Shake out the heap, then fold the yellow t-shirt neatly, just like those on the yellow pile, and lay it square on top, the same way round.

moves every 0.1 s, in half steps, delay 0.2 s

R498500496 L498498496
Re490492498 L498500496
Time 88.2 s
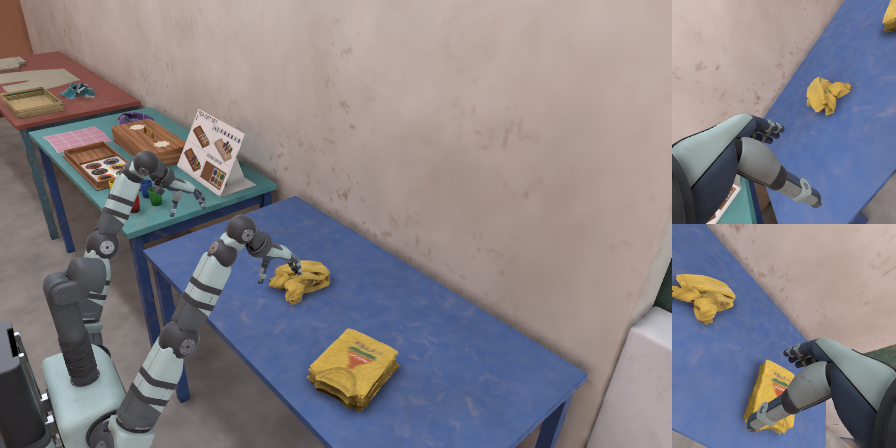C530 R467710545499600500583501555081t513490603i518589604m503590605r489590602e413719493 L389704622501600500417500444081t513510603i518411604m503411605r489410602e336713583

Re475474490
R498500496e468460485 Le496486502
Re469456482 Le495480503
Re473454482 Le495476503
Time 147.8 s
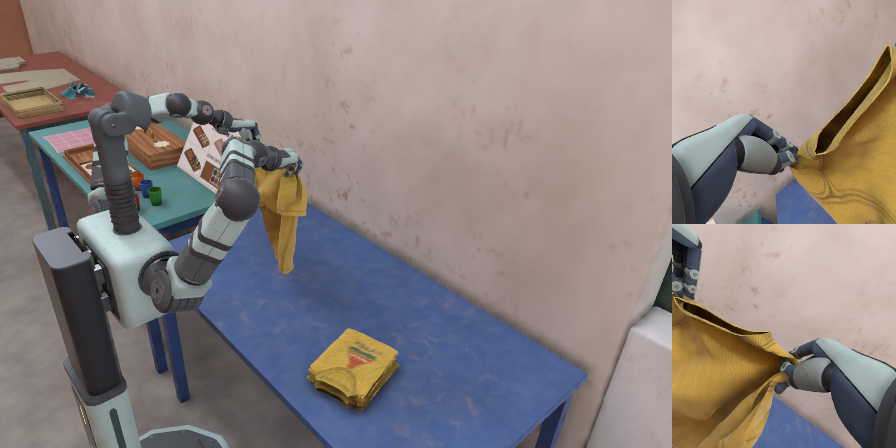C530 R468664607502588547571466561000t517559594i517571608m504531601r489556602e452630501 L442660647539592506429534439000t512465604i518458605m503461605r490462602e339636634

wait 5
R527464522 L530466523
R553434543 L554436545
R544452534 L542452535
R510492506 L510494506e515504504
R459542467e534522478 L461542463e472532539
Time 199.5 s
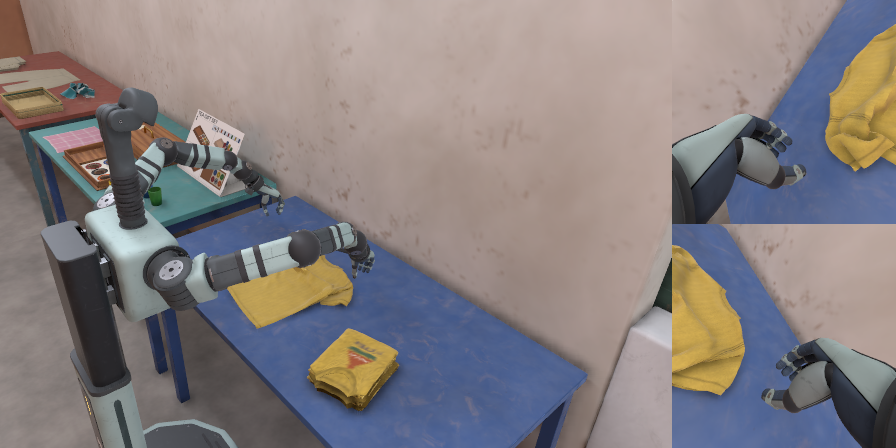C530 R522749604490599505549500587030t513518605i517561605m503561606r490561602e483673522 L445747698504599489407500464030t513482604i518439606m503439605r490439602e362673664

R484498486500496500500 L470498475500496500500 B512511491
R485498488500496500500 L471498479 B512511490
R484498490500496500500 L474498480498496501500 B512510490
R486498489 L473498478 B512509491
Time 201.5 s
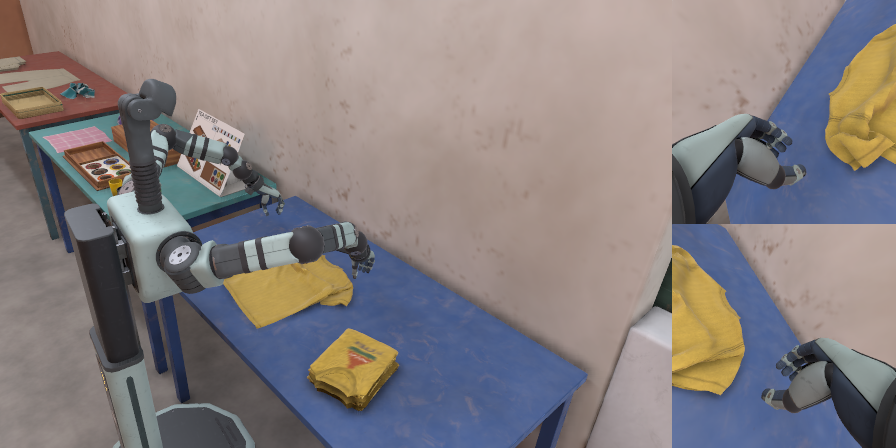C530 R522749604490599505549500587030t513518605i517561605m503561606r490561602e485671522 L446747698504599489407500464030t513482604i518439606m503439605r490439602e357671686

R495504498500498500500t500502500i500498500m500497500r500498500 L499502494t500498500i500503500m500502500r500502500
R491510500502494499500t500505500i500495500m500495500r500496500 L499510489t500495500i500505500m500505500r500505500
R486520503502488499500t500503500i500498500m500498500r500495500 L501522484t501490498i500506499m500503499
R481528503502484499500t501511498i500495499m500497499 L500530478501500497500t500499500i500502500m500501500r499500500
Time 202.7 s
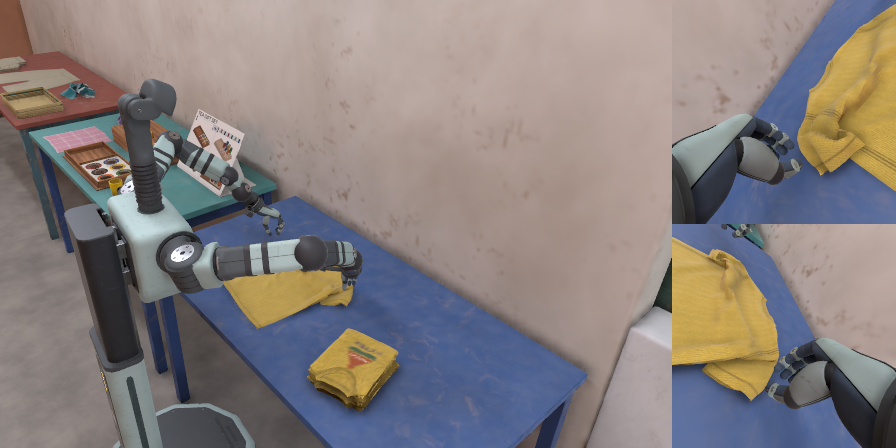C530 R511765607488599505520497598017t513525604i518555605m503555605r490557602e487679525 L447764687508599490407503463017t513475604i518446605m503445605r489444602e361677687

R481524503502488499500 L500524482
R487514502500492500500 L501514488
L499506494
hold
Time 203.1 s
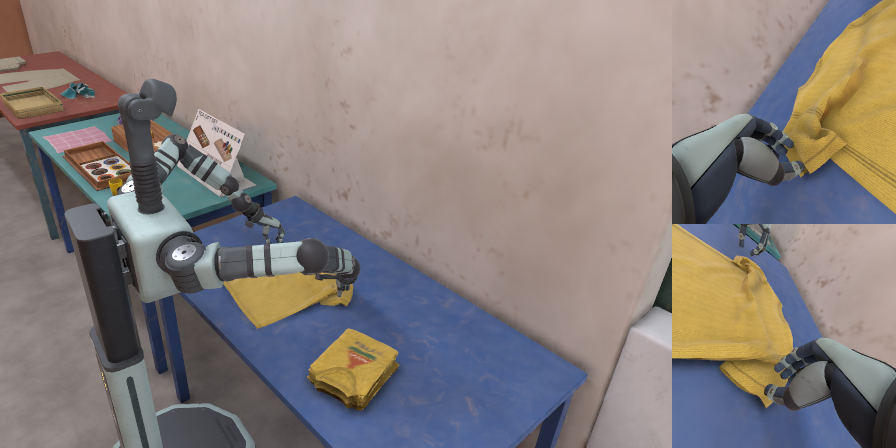C530 R507772608489599506509495599019t513523604i517556606m503556605r490557602e488683528 L447771682509599491407505463020t513477605i518444605m503445605r489444602e364681687

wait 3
L498498501
hold
L500498500
hold
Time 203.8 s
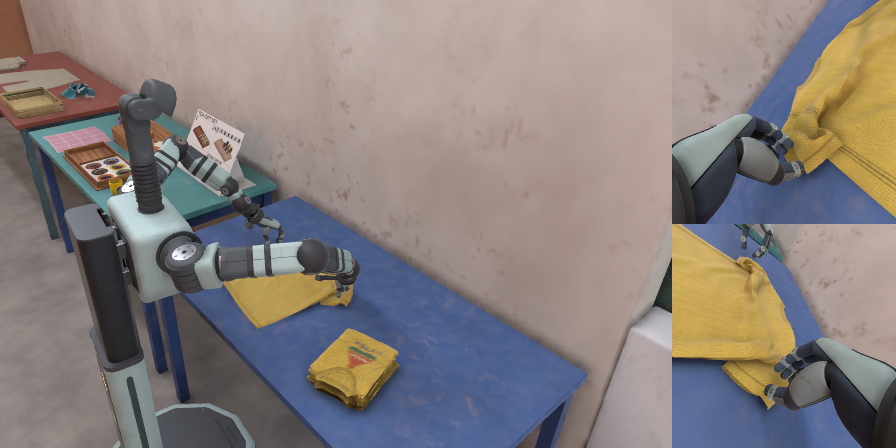C530 R507772608488599505508495600020t513523604i517556606m503556605r490557602e488684529 L447771682509599491407505463020t513477605i518444605m503445605r489444602e365681687

hold
hold
R497504499 L499504498
R497510499 L499510498
R497518499 L500518500
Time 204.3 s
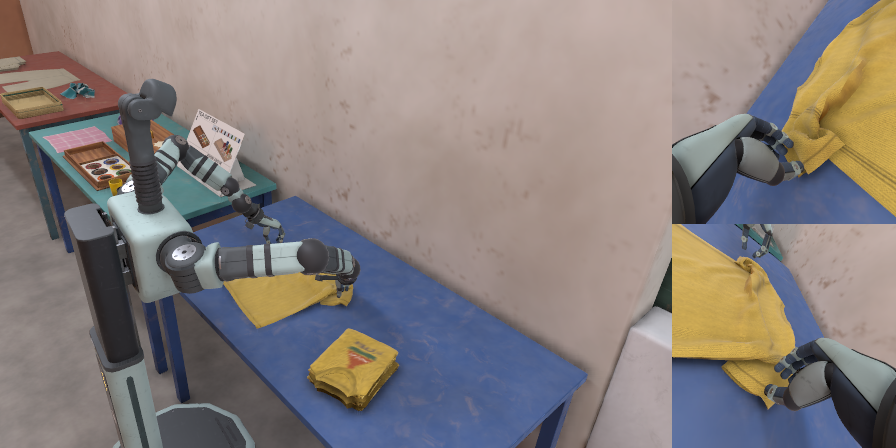C530 R507772608488599505508495600020t513523604i517556606m503556605r490557602e488684529 L448771682509599491407505463020t513477605i518444605m503445605r489444602e365681687

R498524501 L502524499
R498528501 L504528498
R497526499 L502528499
R497520499 L501520497
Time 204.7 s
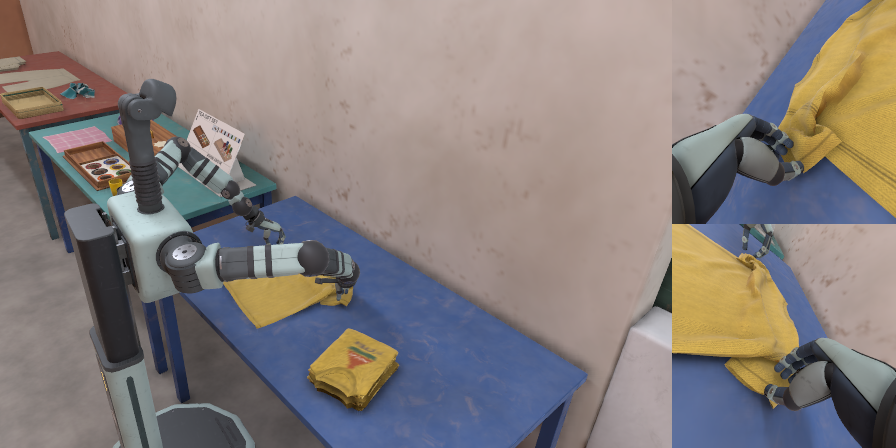C530 R507776609488599505508495600020t513523604i517556606m503556605r490557602e488686530 L448775682509599491407505463020t513477605i518444605m503445605r489444602e367683687

R497512499 L499510498
L499504498
hold
hold
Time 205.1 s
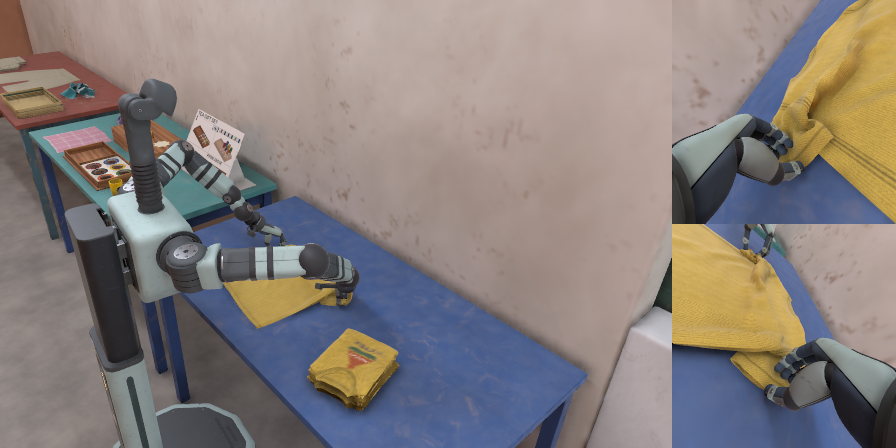C530 R507781609488599506508495600019t513523604i517556606m503556605r490557602e488689531 L449779683509599491407505463020t512477605i518444605m503445605r489444602e369686687

Lm500499501
hold
R500500500
hold
R500500500
Rt500499501
hold
Rm501501501 Lt501499499
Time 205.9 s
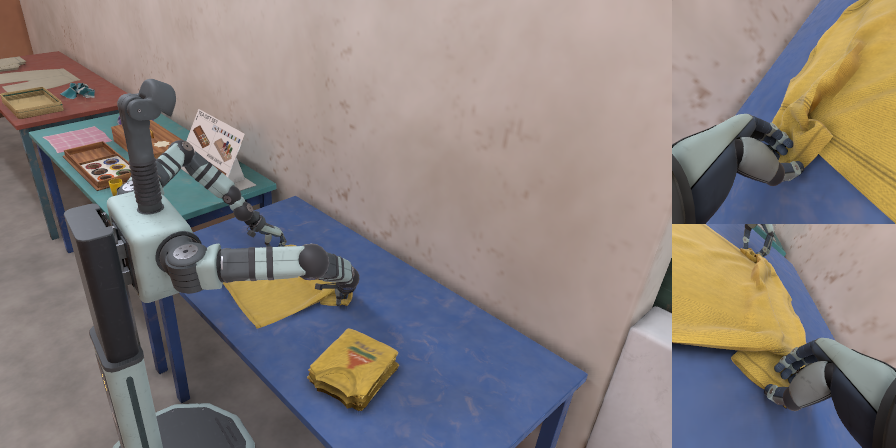C530 R507781609488599506508495600020t513523604i517556606m503555605r490557602e488690532 L449779683509599491407505463020t512477605i518444605m503445605r489444602e369686687

Rt499503500i500496500m500497500r500497500 Lt500496500i500503500m500503500r500503500
Rt499505500i500494500m500495500r500496500 Lt500495500i500505500m500505500r500505500
Rt500505500i500494500m500495500r500496500 Li500505500
Rt500505500i500494500m500495500r500496500 Lt500495500i500505500m500505500r500505500
Rt500505500i500494500m500495500r500496500 Lt500495500i500505500m500505500r500505500
Rt500505500i500493500m500495500r500496500 Lt500495500i500506500m500505500r500505500
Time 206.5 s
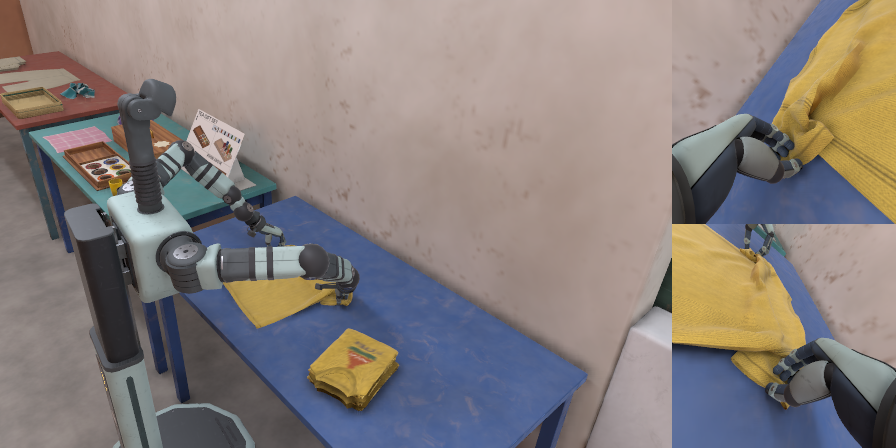C530 R507781609488599506508495600011t513527605i517551606m503551605r490553602e488689532 L449779683509599491407505463012t513473605i518448605m503449605r489448602e369686687

Rt500505500i500493499m500495500r500495500 Lt500495500i500506500m500505500r500505500
Rt500506500i500493498m500495500r500495500 Lt500494499i500506499m500505500r500505500
Rt500508499i500494498m500495500r500495500 Lt500494499i500507498m500505500r500505500
Rt500505499m500494499r500495500 Lt500493500i500507498m500505500r500505500
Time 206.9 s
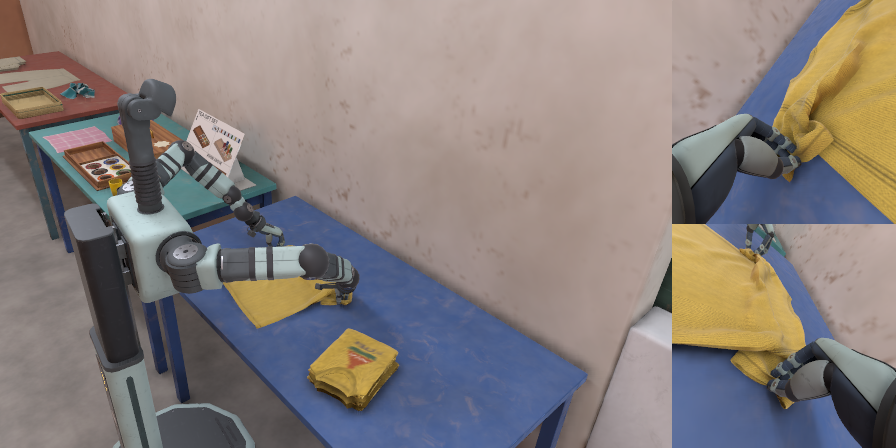C530 R507781609489599506508495600002t513531605i517544606m503546605r490548602e488689532 L449779683509599491407505463003t513469605i518454606m503454605r489454602e369686687

Rt500504498i500498499m500493499r500495500 Lt500498499m500502499r500505500
R499504498500500500500t502522492i499489496m501494497r500495500 Lt500494498i499503499m500502499
Rt504537482i498480491m501491494 Lt502478491i498511495m500507496
Rt506547470i496474485m501488491 Lt504463481i497519490m501512494
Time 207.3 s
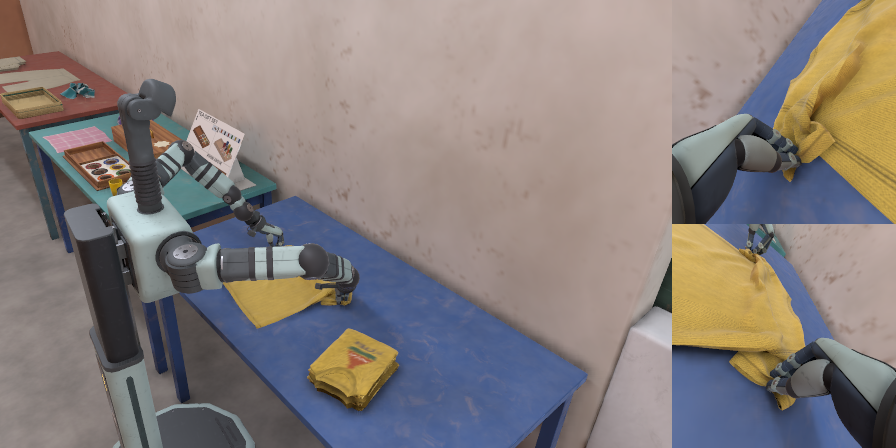C530 R507780609489599506508495600000t513530606i518544606m503542606r490542602e488689532 L449779683509599491407505463000t513469606i518457606m503457606r489460602e369686687

Ri496474485 Lt507455471i497526485m502514492
R499502498t507546471
Rm501486492
hold
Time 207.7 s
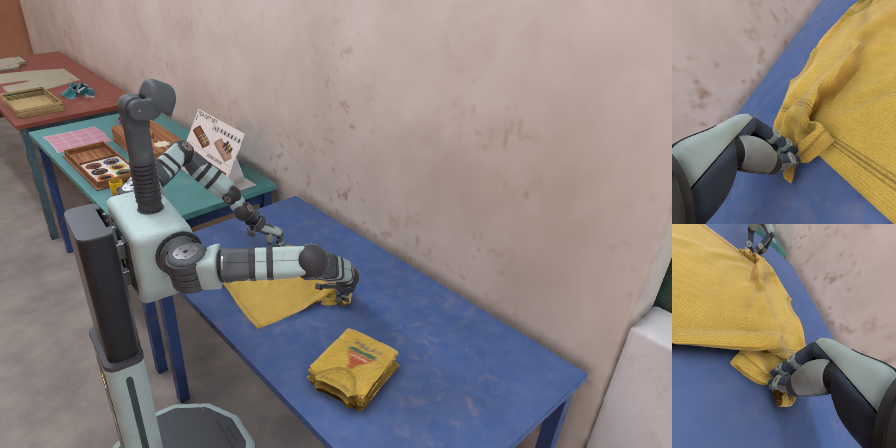C530 R507781609489599506508495600000t513533606i518544606m504543606r490539602e488689532 L449779682509599491407505463000t513468606i518456606m503458605r489462602e369686687

hold
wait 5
L496504500500500500500
R499500498 L496502500500502500500
R501498497 L495496503500504500500e492504502
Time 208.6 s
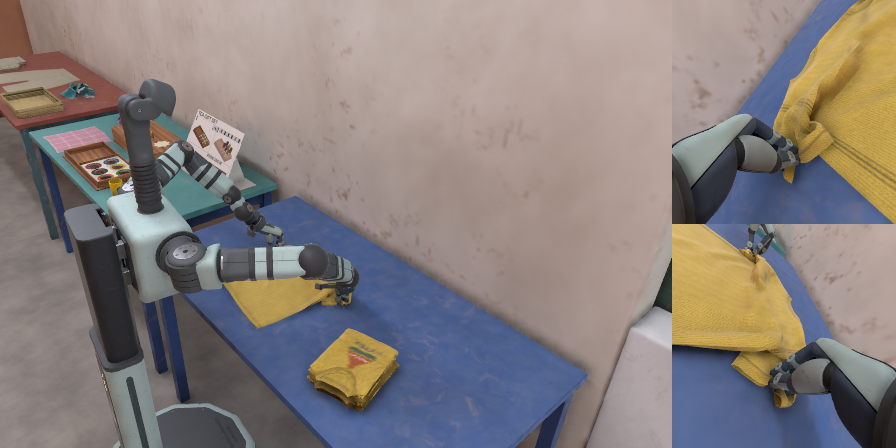C530 R507781609489599506508495600000t513535606i518545606m503543606r490538602e488689532 L449779682509599491407505463000t513467605i518457606m502458605r489462602e369686687

R501496497 L496492504500506500500
R501492497 L497486504500510500500
R501488497500498500500 L498482505500512500500
R501486497 L500480509500514500500
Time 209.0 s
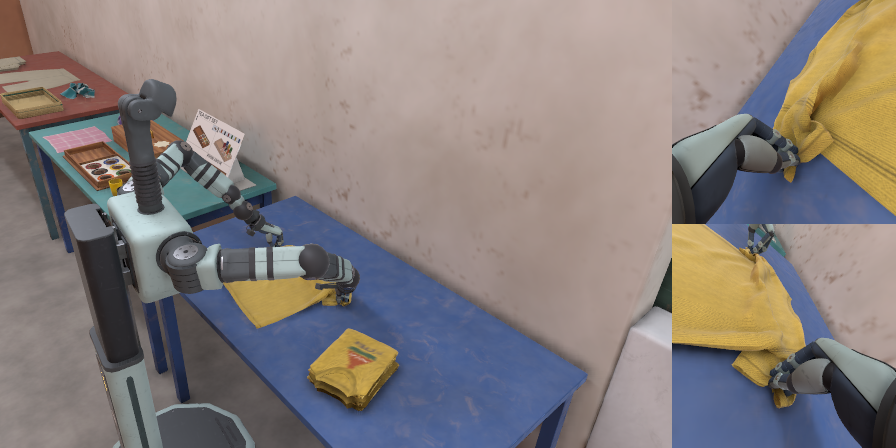C530 R507780609489599506508495600000t513535605i519545606m503543605r490538602e488689531 L449779683509599491406505465000t513467605i518457606m503459605r489462602e368686688

R501486497 L501480511500516500500
R503486496500498500500i496472484 L500482513500516500500
R503488496 L501484515500518500500
R504490496502498499500 L502488517500518500500
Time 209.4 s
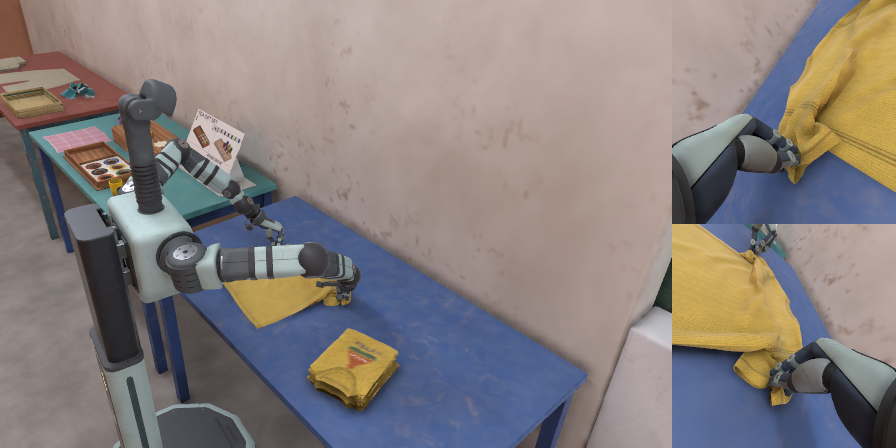C530 R508778609488599505507495600000t513537605i519545606m503540604r490538602e488688531 L449775685508599490403505476000t513467605i518457606m503459605r489462602e366684688

R504490494502496499500 L502490517500518500500
R504490496500496500500 L502490517500518500500
R504490496500496500500 L503490519500518500500
R503490496500494500500 L503490519500518500500
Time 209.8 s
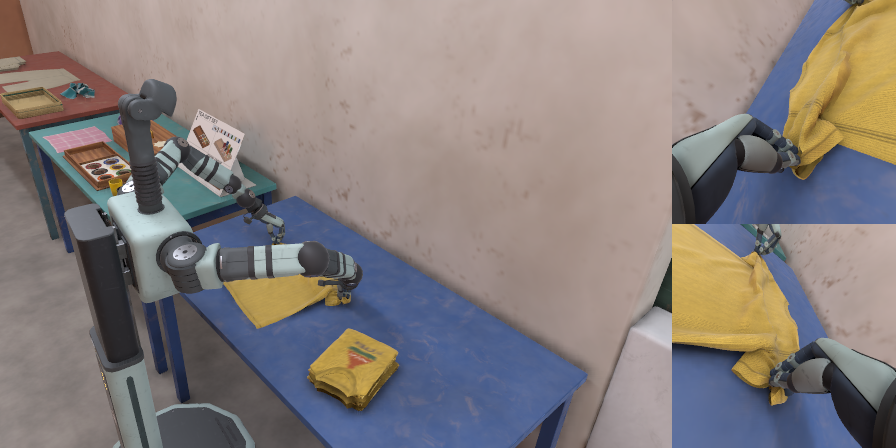C530 R509776608488599506505495600000t513537605i519545606m503540604r490538602e488686530 L449772689506599489401505489000t513467605i518457606m503459605r489462602e366683688

R503492496500494500500 L505492518500518500500
R503494496500496500500 L505494518500518500500
R504494496500496500500 L505496518500518500500
R504494496500494500500 L506498517500518500500
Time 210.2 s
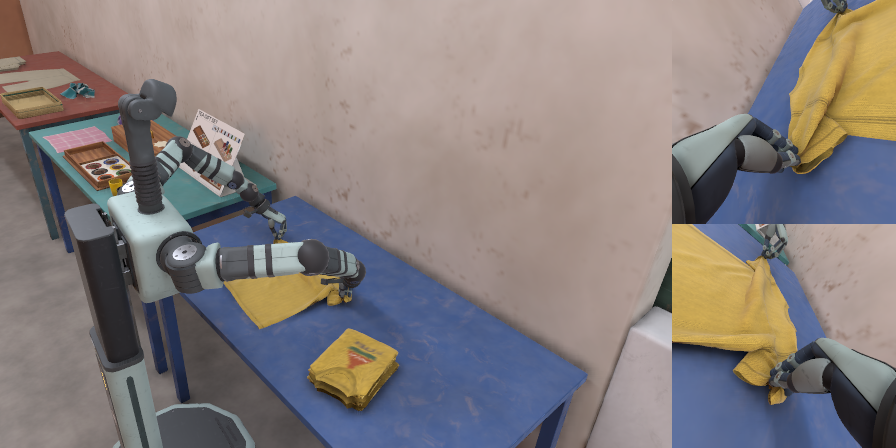C530 R510774607488599505501495600000t513537605i519545606m503540604r490538602e488685531 L450771693505599488400505502000t513467606i518457606m503460604r489462602e368682687

R504496496500494500500 L505498515500518500500
R505498497500496500500 L508500516502518499500
R505498497500496500500 L508502516500518500500
R505500497500494500500 L509504513500518500500
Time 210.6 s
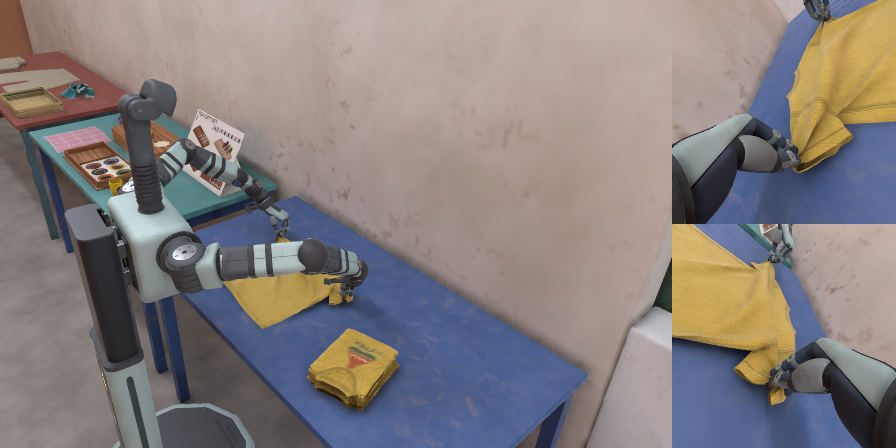C530 R511773607488599504497495600000t513537605i519545606m503540604r490538602e488685531 L452770697503599487401505516000t513467606i518457606m503460604r489462602e372684686

R505502497 L509506513500516500500
R505504497500496500500 L508506512500514500500
R504504498502496499500 L506506508500512500500m502511494
R501504497 L505504506502510499500
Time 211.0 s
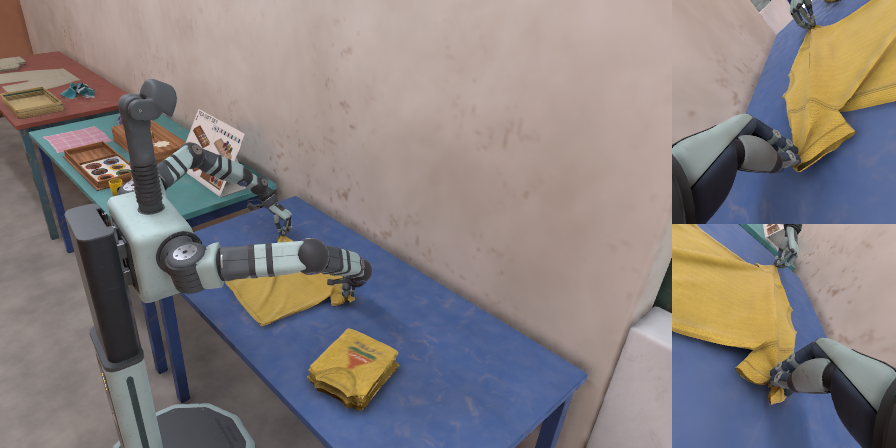C530 R513774607488599504494495600000t513537605i519545606m503540604r490538602e488686532 L454771701501599487404505529000t513467606i518457606m503460604r489462602e378687685

R501502497500498500500 L503502505502508499500
L501502502
R499500498 L500500500500502500500
R499500498
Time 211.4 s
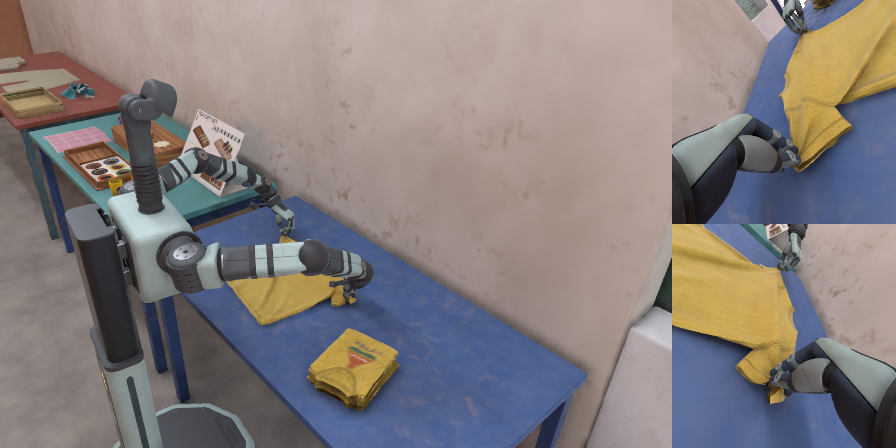C530 R513775607488599504491495599000t513537605i519545606m503540604r490538602e488687533 L455773703500599487407505536000t514467606i518457606m503461604r489462602e382691684

hold
hold
hold
hold
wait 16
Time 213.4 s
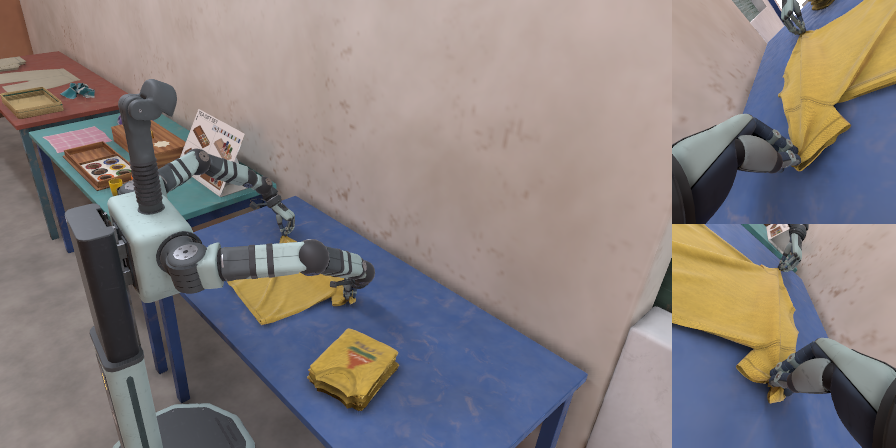C530 R514775607488599504491495599000t513537605i519545606m503540604r490538602e488688534 L455773703500599487407505537000t514467606i518457606m503461604r489462602e383691683

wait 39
R499502498 L499504498
R499510498 L498510496
R497516499 L498516496
R497520499 L498520496
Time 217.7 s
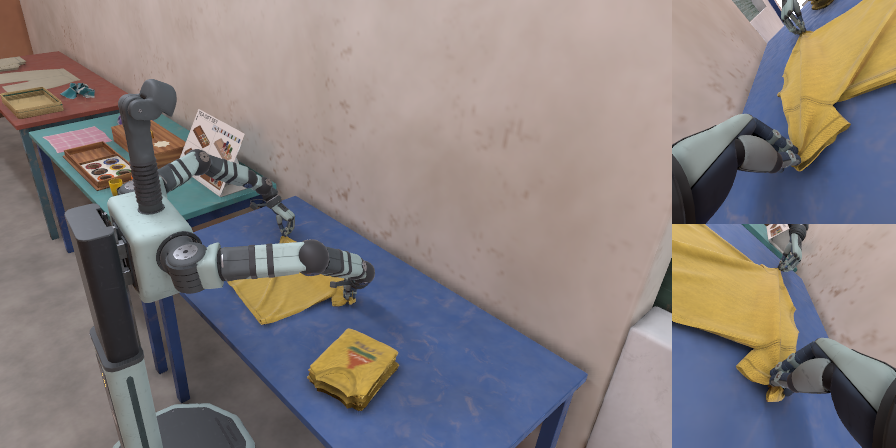C530 R514776607488599504491495599000t513538605i519545606m503540604r490538602e488688534 L455774703500599487407505537000t514467606i518457606m503461604r489462602e383692683

R496518497 L498518496
R496512497 L498512496
hold
hold
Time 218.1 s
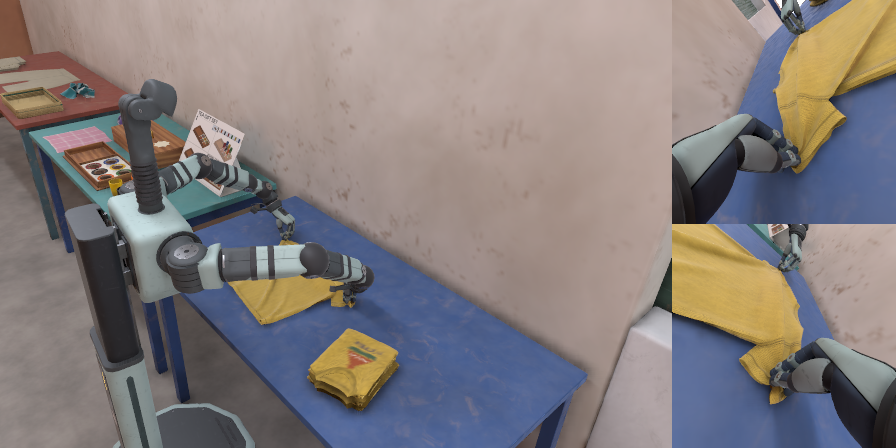C530 R513779607488599504491495599000t513538605i519545606m503540604r490538602e488691535 L456778703500599487407505537000t514467606i518457606m503461604r489462602e384695683

L499500498
R499500498
hold
hold
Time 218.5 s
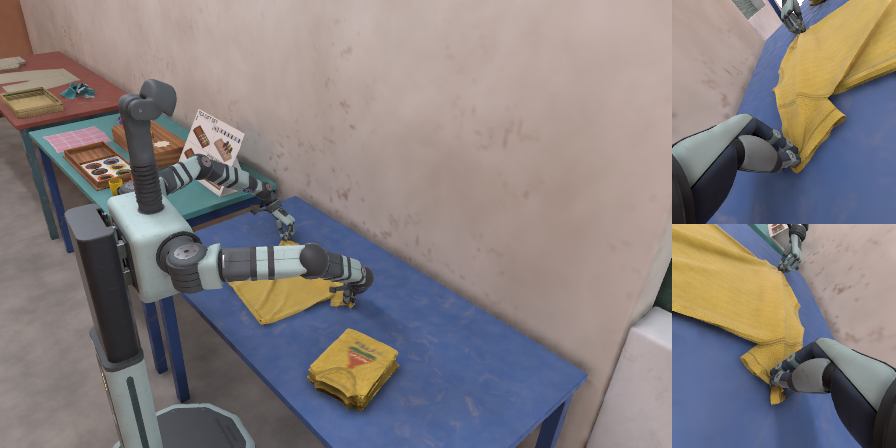C530 R513780607488599504491495599000t513538605i519546607m503540604r490538602e488691535 L456779703500599487407505537000t514467606i518457606m503461604r489462602e384696683

hold
Rt505534478i496474487m501492495r500502500
Rt501514492i498489495m501503499r499507500
Rt499491499i499506499m499513500r499515501
Rt497483500i498508498m498513500r500516500
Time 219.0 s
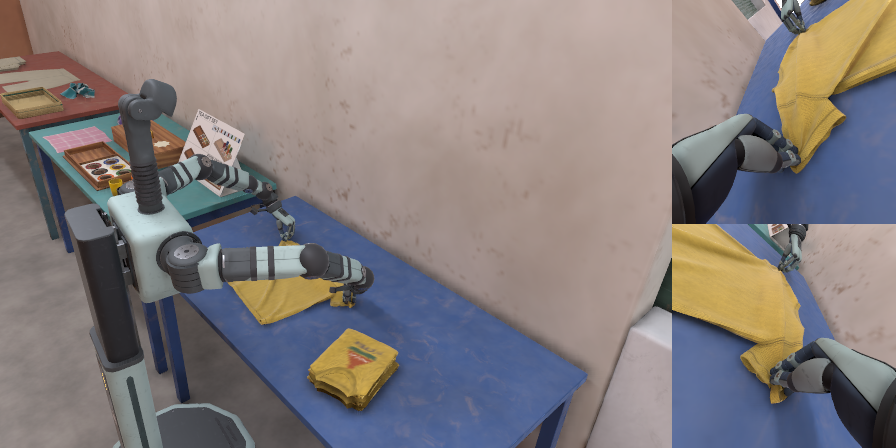C530 R513780607488599504491495599000t515539605i519547607m505541605r490539602e488691535 L456779703500599487407505537000t514467606i518457606m503461604r489462602e384696683

Rt497481500i498509498m499515501
Rt499488500i499506499m499507501
Rt500496500i500502500m500502501r500502500
hold
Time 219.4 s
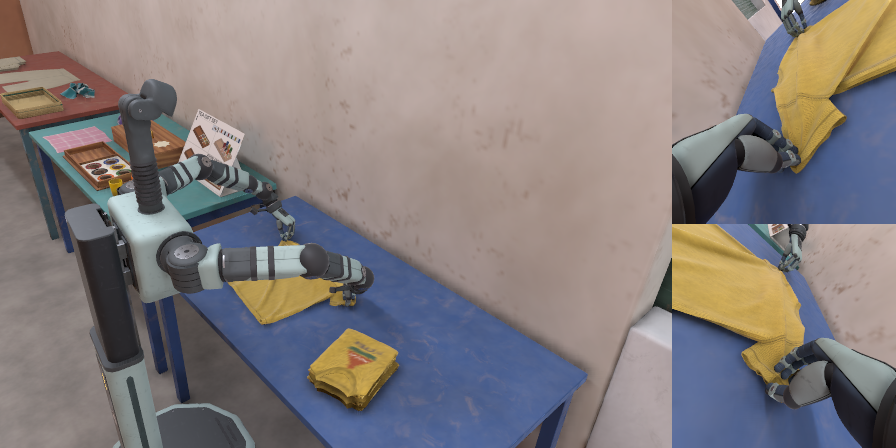C530 R513780607488599504491495599021t512523604i517556605m503557605r489556602e488691535 L456779703500599487407505537000t514467606i518457606m503461604r489462602e384696683

hold
R499492498i500499500
R498486496t500501500
R497474495
R497462495e501484488
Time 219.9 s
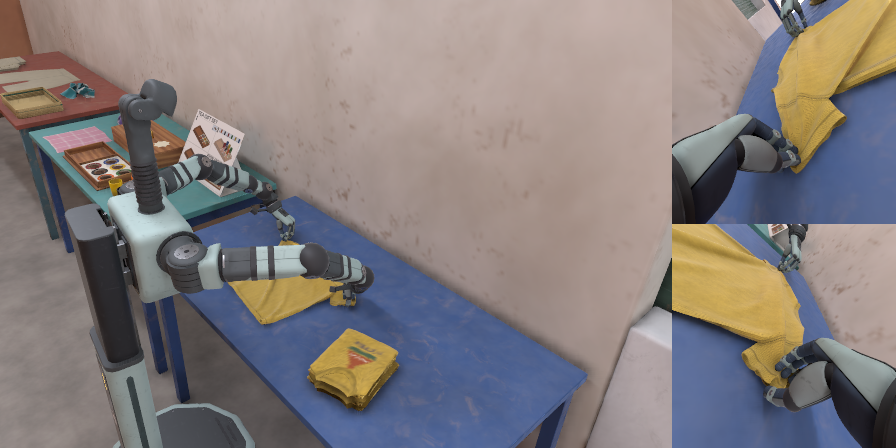C530 R513779607488599504491495599023t513521604i518557605m503557606r489557602e488691535 L456779703500599487407505537000t514467606i518457606m503461604r489462602e384696683

R496454496500498500500
R490452498500494500500
R474452502497490499500
R456452506497488499500
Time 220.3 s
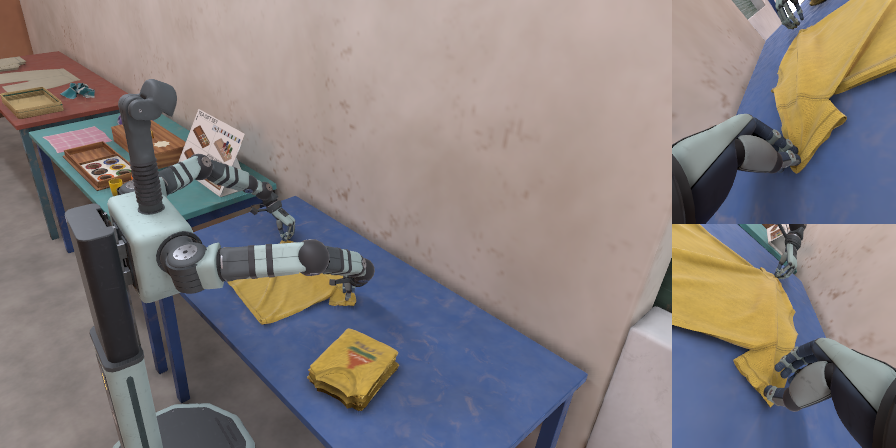C530 R513771606488599504490495599022t513522604i517556605m503557606r489557602e488686532 L456779703500599487407505537000t514467606i518457606m503461604r489462602e384696683

R434454511497486499500
R416456515496484500500
R405462521496484500500
R400468524497484499500
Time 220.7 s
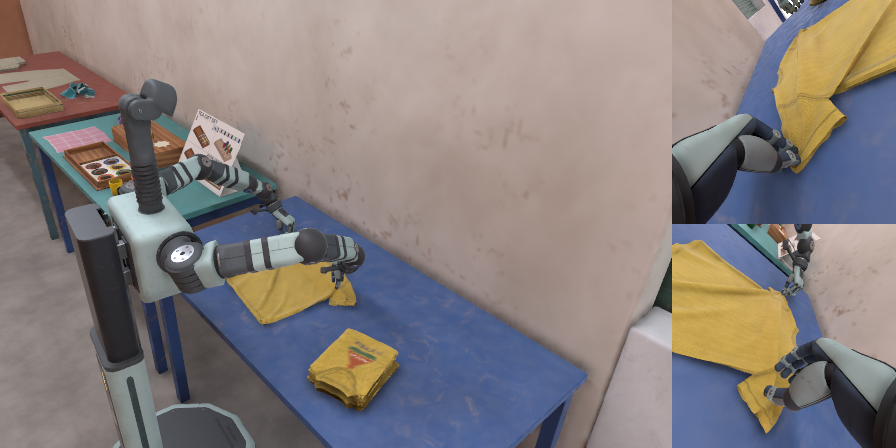C530 R502761608488599501480497598022t513522604i517556605m503557606r489557602e487677530 L456779703500599487407505537000t514467606i518457606m503461604r489462602e384696683

R400478524498484501500
R404486524496486502500e494488528
R412492522498488501500
R417498522500488500500
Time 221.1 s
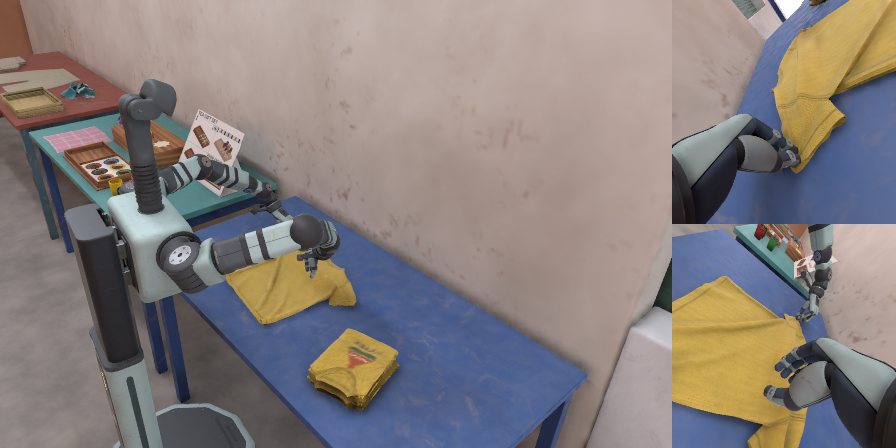C530 R481756613489599497469499595022t513522604i517556605m503557606r489557602e484669533 L456779703500599487407505537000t514467606i518457606m503461604r489462602e384696683

R420500523500488500500
R418500524500490500500
R416502524500490500500
R416504524500490500500
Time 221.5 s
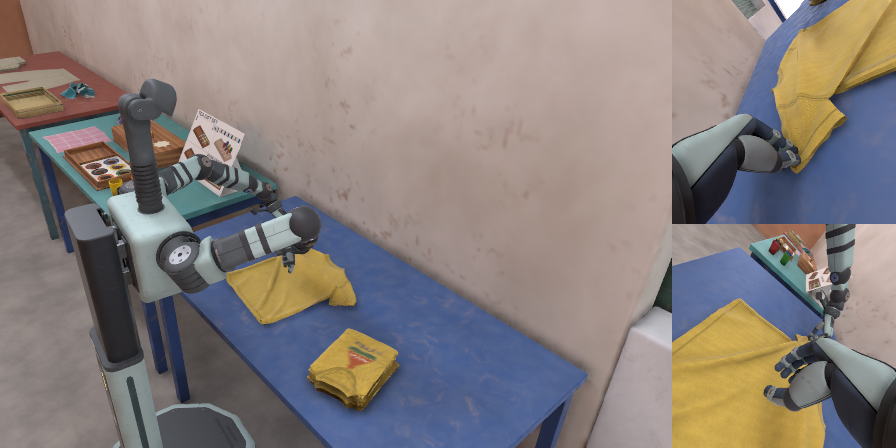C530 R463755618489599495461500592022t513522604i517556605m503557606r489557602e483667539 L456779703500599487407505537000t514467606i518457606m503461604r489462602e385696683

R417506526500490500500
R420508527500490500500e488512551
R427508524501492502500
R437508521501494502500 L498498496
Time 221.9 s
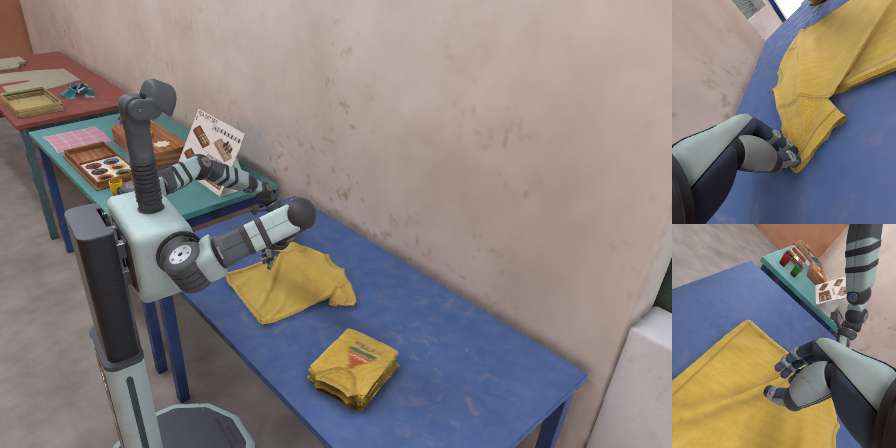C530 R445756624490599494454501589022t513522604i517556605m503557606r489557602e480666550 L456779703500599487407505537000t514467606i518457606m503461604r489462602e385696683

R450506516502494499500
R461506511502494499500
R472504507
R484502504
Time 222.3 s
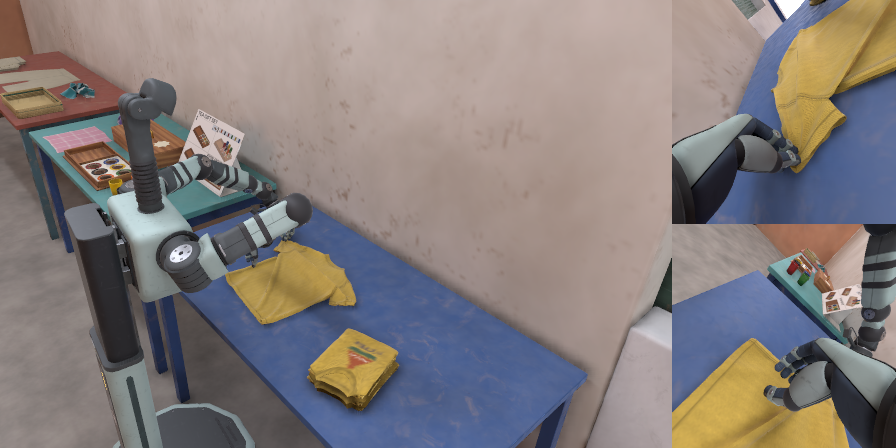C530 R433758629490599494449500586022t513522604i517556605m503557606r489557602e477668559 L455779703500599487407505537000t514467606i518457606m503461604r489462602e384696683

hold
L498498496500502500500
hold
hold
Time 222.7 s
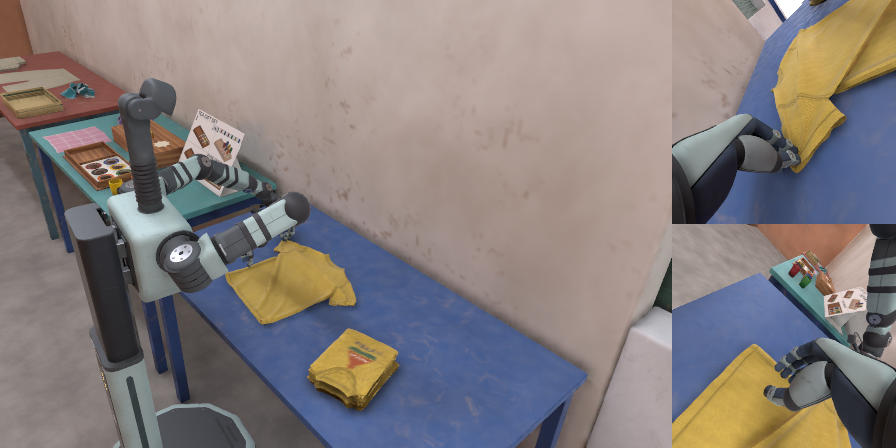C530 R430759630490599494449500586022t513522604i517556605m503557606r489557602e475669562 L455779703500599487407505537000t514467606i518457606m503461604r489462602e384696683

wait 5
Lt505460475i497522488m501508495r500498500
Lt502478489i499509495m501498498r500492500
Lt499502497i499492499m500488500r499485500
Lt499511499i499485501m499485501r499485500
Lt499513500i499486500m499486501r501490500
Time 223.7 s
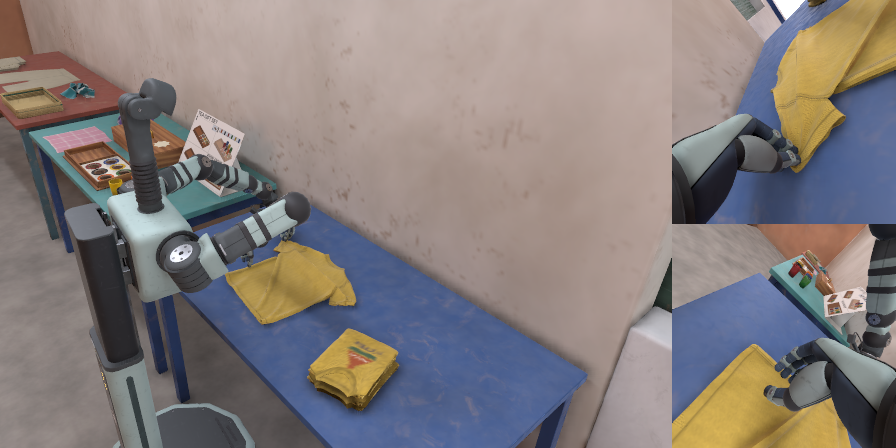C530 R430759630490599494449500586022t513522604i517556605m503557606r489557602e476669562 L455779703500599487408505538000t514467605i518457606m504459604r489459602e385696683

Lt499510501i500492500m500492501r501494500
Li500498499m500498500
L500496496
Li500501500
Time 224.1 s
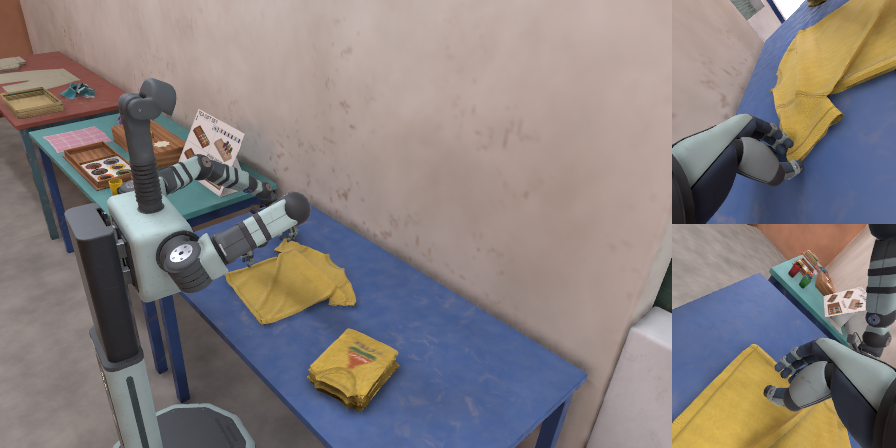C530 R430759630490599494449500586022t513522604i517556605m503557606r489557602e476669562 L455779703500599487408505538022t513478604i518443605m503443605r489444602e385696683

Lt500499500
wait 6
R501498493m500499500r500499500 L498490496t500498500i500501500r500503500
R504498489t500505499i500497499m500498499 L498484496t501493498i500503499m500502499r500506500
R504498482t500500501i500499500 L496472497t500498500i500501500m500501500r500502500
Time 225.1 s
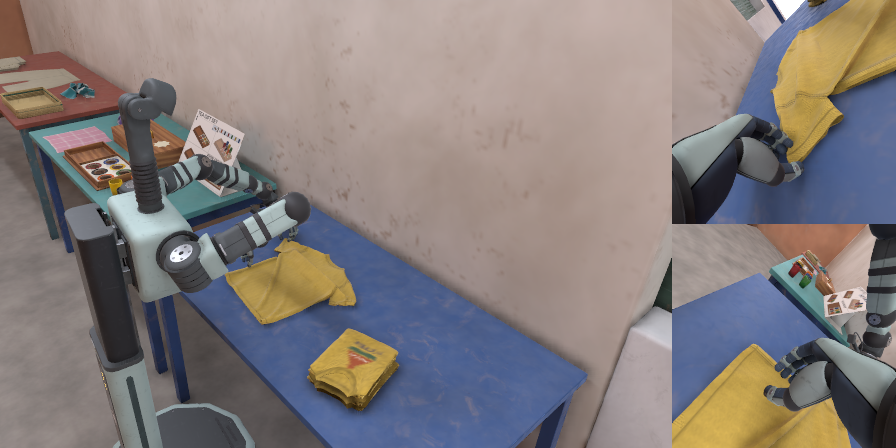C530 R430759630490599494449500586022t513522604i517556605m503557606r489557602e476669562 L455779703500599487408505538022t512478604i518444605m503443605r489443602e385696683

R506500477500502500500t500503500i500499500 L494462496t500502500r500498500
R512500470t501508498i500496499m500497499 L493456495
R514502461501504502500t500499500i500501500m500501500 L488460490500504500500
R518502455i500502501m500501501 L478462478500508500500
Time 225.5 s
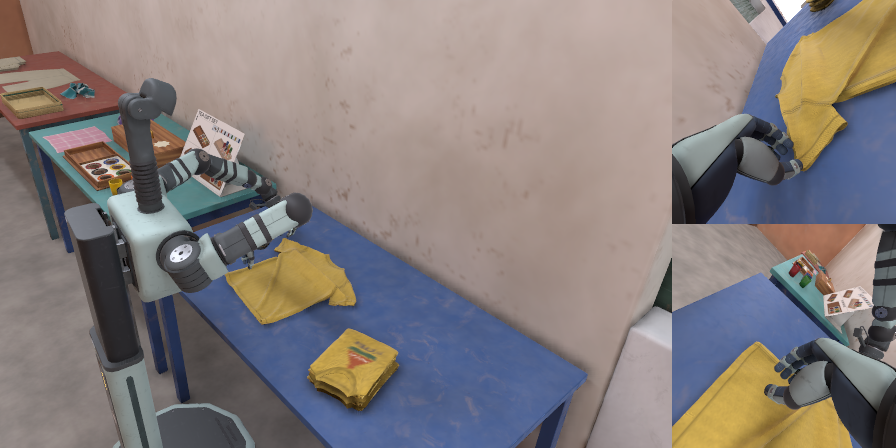C530 R431759626490599494449500586018t513525604i517555605m503555605r489556602e477668559 L455772703500599487408505538019t513476604i518445605m503444605r489445602e383691683

R519502453503504501500 L466466463500510500500e464464509
R518504451502506499500 L452468450500512500500
R518504451 L442472438500512500500
R518504451501504502500 L435476430500512500500
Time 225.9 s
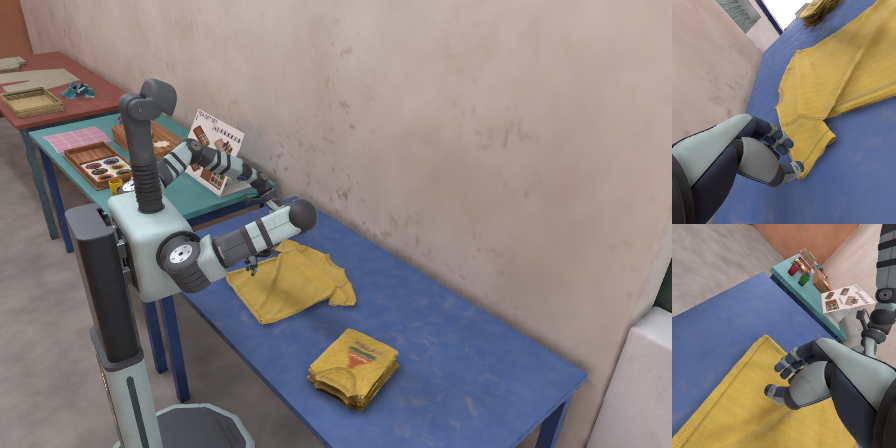C530 R435759617489599496452498588020t513524604i518556606m503556605r489556602e480668551 L449765697500599487410505543020t513477604i518445605m503444605r489444602e377683685

R519506453501504502500 L434482426500512500500
R520508452500504500500 L439486428500512500500
R519508453500504500500e512514449 L444490430499512503500
R518510455503504501500e511516447 L450496431499512503500
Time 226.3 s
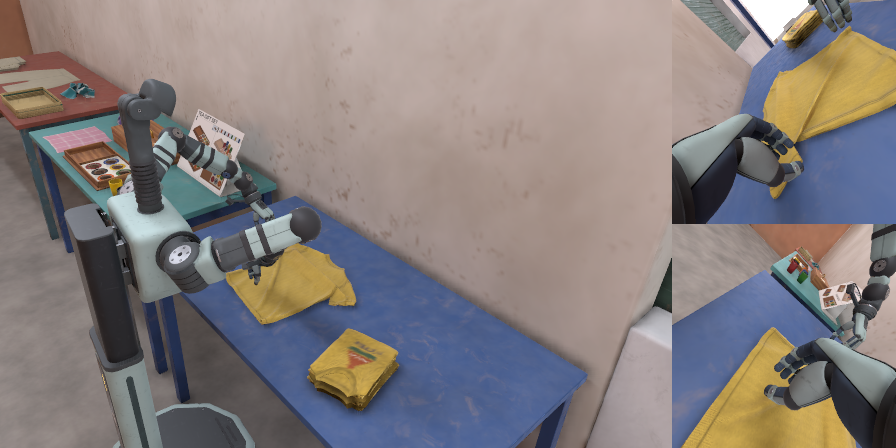C530 R439761607488599497455498589020t513523604i518556606m503556605r489556602e483668541 L436761683499599488414506551020t513477604i518445605m503444605r489444602e363673686

R520512454503504501500e508512449 L453502434498510501500
R520514454500504500500e507512452 L456508435500510500500
R518516455500504500500e503516453 L458514434500510500500e479506502
R516520456501504502500 L462520434500508500500
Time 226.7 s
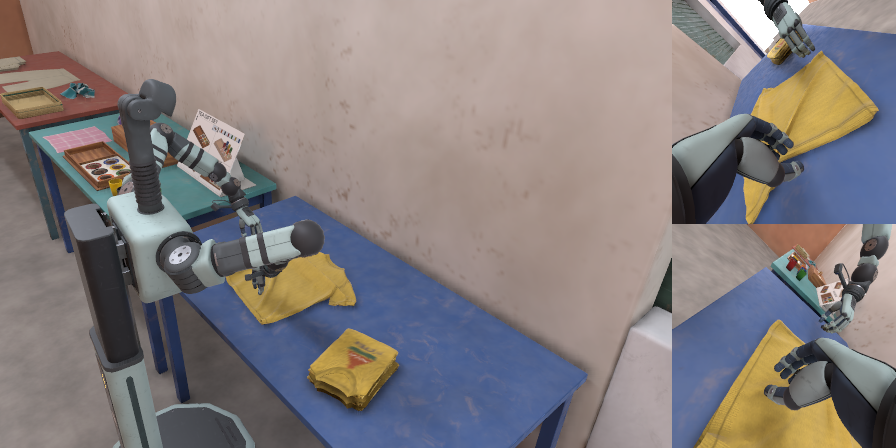C530 R443763598488599498458496591020t513523604i518556606m503556605r489556602e485671529 L425761668498599487419505558020t513477604i518445605m503444605r489444602e354669685

R518522460503504501500 L462524434500508500500
R517522462 L467524438500508500500
R514522466500502500500 L472524445498508501500
R511518472500502500500 L478522453498506501500
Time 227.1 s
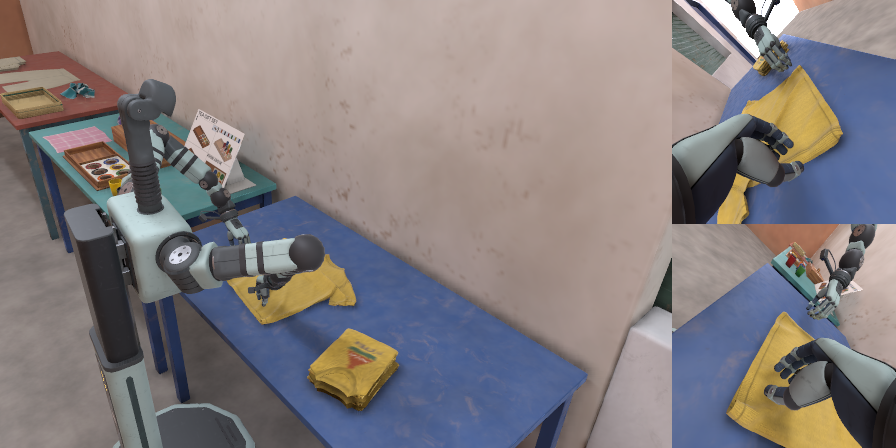C530 R447768589487599500460495592020t513523604i518556606m503556605r489556602e486675519 L417766654497599488423505563020t513477604i518445605m503444605r489444602e350671686

R507514479 L483520462500504500500
R504510487500502500500 L487514475500504500500
R503506492 L493508486
L496502493
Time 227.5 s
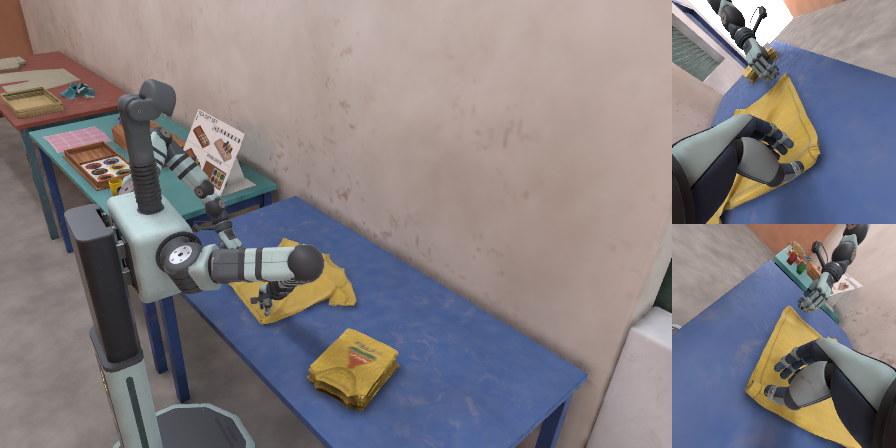C530 R450771584487599500461495592020t513523604i518556606m503556605r489556602e486678513 L413770645496599488425505566020t513477604i518445605m503444605r489444602e352673687

hold
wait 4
L498500501
hold
hold
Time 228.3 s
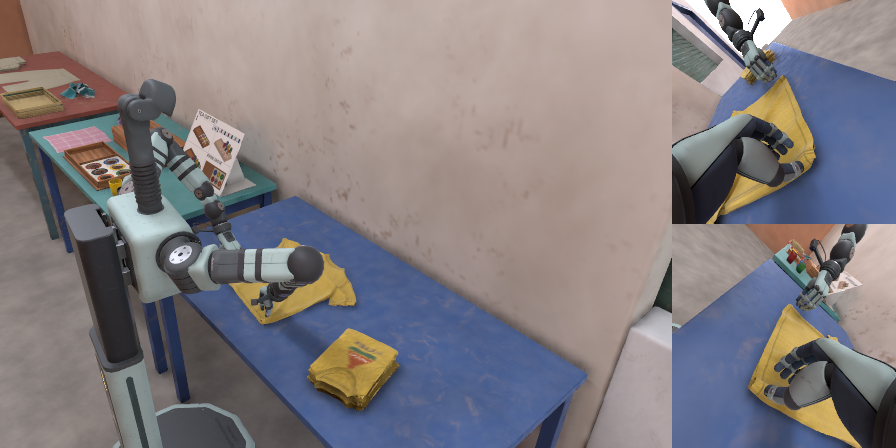C530 R450772583487599500462495592020t513523604i518556606m503556605r489556602e486678512 L412771644496599488426505567020t513477604i518445605m503444605r489444602e353674687

hold
R497504499 L499504498t500502500i500497500m500498500r500498500
R497510499 L501510497
R500518500 L504518496r500498500
R501524502 L508526494
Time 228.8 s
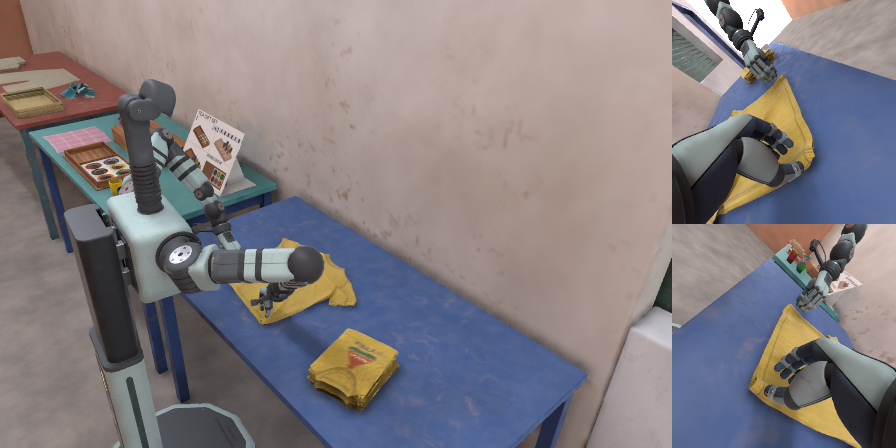C530 R450773583487599500462495592020t513523604i518556606m503556605r489556602e486678512 L412772644495599487426505567022t512478604i518443605m503443605r489443602e353674687

R499528503 L508528494
R501528502 L506528495
R499520498 L504522496
R497512499 L503512496
